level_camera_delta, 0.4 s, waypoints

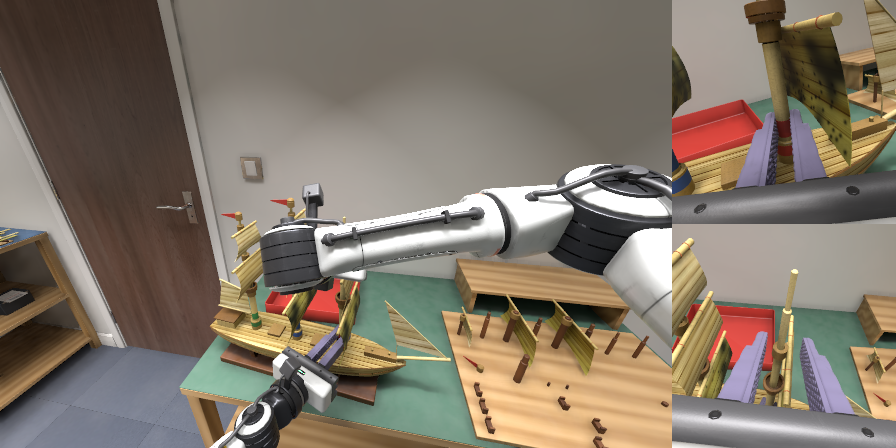R 15 270 443, 23 51 83, 96 0 -27, 39. L 14 492 456, 54 9 83, 84 0 -55, 15. Base. Camera 624, 0 40 92, 100 0 0

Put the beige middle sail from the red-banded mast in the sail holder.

R503513512500500501500 L499500499500500501485 B500500499
